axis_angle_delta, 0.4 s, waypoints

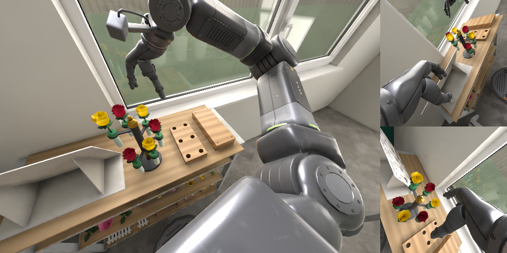R 416 -139 386, -1 -1 -100, 92 40 -1, 96, tips 15 -12 123, 24 105 125, 7 107 125, -10 41 66, -21 39 60. L 313 298 402, 0 0 -100, -71 71 0, 46, tips 15 -16 124, 24 -77 125, 6 -78 125, -10 -40 66, -21 -39 59. Base. Head -35 47. Camera 57 -45 589, 56 -40 -73, -58 -82 0

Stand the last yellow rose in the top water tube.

right position: -2.4 -10.3 0.4; rotation: -0.10 0.38 -0.92 0.5; thumb: 0.0 0.1 0.1; index: 0.0 0.2 0.0; middle: 0.0 0.0 0.0; ring: 0.0 0.0 0.0; little: 0.0 0.0 0.0
left position: 0.0 0.0 0.0; rotation: 0.76 -0.64 0.10 0.1; gripper: 4.7; thumb: 0.0 0.0 0.0; index: 0.0 0.0 0.0; middle: 0.0 0.0 0.0; ring: 0.0 0.0 -0.1; little: 0.0 0.0 0.0
base: 0.0 0.0 0.0
